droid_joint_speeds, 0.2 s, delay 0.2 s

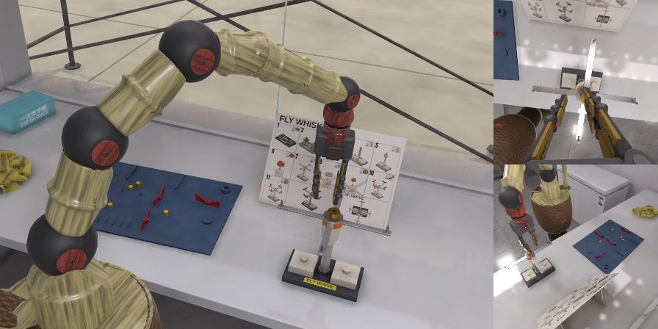R joints 37 23 21 75 0 61 130, 553 -400 285, 0 0 -100, 21 -98 0, 37. Torso joints 261. Base. Camera -560 -587 1094, 78 29 -55, 37 -93 4

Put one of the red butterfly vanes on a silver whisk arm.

[-0.32, -0.05, 0.13, 0.16, -0.02, -0.24, -0.29, 0.79, 0.000, 0.000, 0.000, 0.00]
